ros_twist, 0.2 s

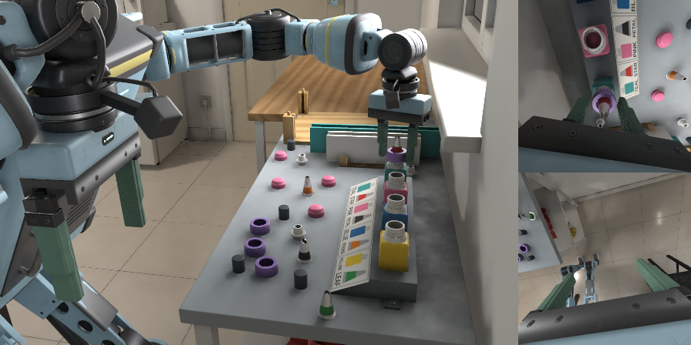R 340 -314 271, 0 0 -100, 0 -100 0, 110. L 616 333 115, 0 -1 -100, -92 40 -1, 48. Base. Camera 581 -666 515, -23 88 -41, 97 23 -5

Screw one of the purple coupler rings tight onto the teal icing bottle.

right_twist: {linear: {x: 0.000, y: 0.000, z: 0.000}, angular: {x: 0.00, y: 0.00, z: 0.00}}
right_gripper: {position: 0.110}
left_twist: {linear: {x: 0.001, y: 0.000, z: 0.000}, angular: {x: -0.02, y: 0.00, z: 2.11}}
left_gripper: {position: 0.048}
cmd_vel: {linear: {x: 0.000, y: 0.000}, angular: {z: 0.00}}
